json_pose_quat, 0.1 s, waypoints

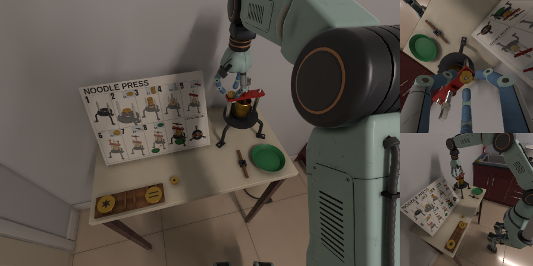R 564 102 242, 0 0 -100, 89 46 0, 40, tips 0 -28 147, 24 14 147, -24 14 146. Base. Camera 49 210 653, 62 0 -78, 0 -100 0
{"arm": {"position": [0.564, 0.102, 0.242], "rotation": [0.002, -0.519, -0.855, 0.001], "gripper": 0.040, "thumb": [0.000, -0.028, 0.147], "index": [0.024, 0.014, 0.147], "middle": [-0.024, 0.014, 0.146]}, "base": [0.000, 0.000, 0.000]}

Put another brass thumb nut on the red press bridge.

{"arm": {"position": [0.561, 0.106, 0.256], "thumb": [0.000, -0.029, 0.146], "middle": [-0.024, 0.014, 0.147]}}
